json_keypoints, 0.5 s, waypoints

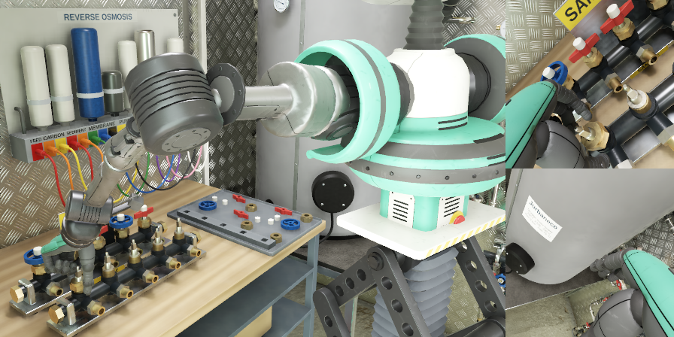R 264 -354 486, -1 0 -100, 88 -48 -1, 96, tips 15 -12 123, 21 106 124, 4 106 125, -13 107 122, -28 104 102. L 342 556 85, 0 0 -100, -98 -20 0, 30, tips 15 -16 124, 15 -78 125, 6 -44 79, -10 -39 65, -21 -40 58. Base. Camera -505 753 597, 77 -56 -32, -58 -81 1
{"right": {"points": [265.6, -354.9, 606.1, 213.3, -326.9, 486.7, 315.3, -382.1, 485.4], "thumb": [15.0, -12.0, 123.1], "index": [21.1, 105.6, 124.2], "middle": [4.0, 106.3, 125.3], "ring": [-12.5, 106.7, 121.6], "little": [-28.2, 104.4, 102.2]}, "left": {"points": [342.2, 555.4, 204.8, 317.9, 550.9, 84.7, 366.7, 560.7, 84.8], "thumb": [15.1, -16.3, 124.3], "index": [14.7, -78.0, 125.1], "middle": [5.6, -43.9, 79.0], "ring": [-9.8, -39.2, 65.2], "little": [-21.5, -39.6, 58.1]}, "base": [0.0, 0.0, 0.000]}

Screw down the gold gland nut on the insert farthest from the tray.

{"right": {"points": [265.7, -355.2, 606.0, 213.4, -327.1, 486.7, 315.4, -382.4, 485.3]}, "left": {"points": [343.2, 556.4, 206.5, 320.8, 544.7, 86.7, 363.4, 567.7, 86.2], "thumb": [14.5, -15.5, 124.4], "index": [14.5, -77.4, 125.1], "middle": [6.7, -42.4, 77.2], "ring": [-9.9, -40.2, 65.4], "little": [-21.7, -39.7, 59.0]}, "base": [0.1, 0.0, 0.000]}
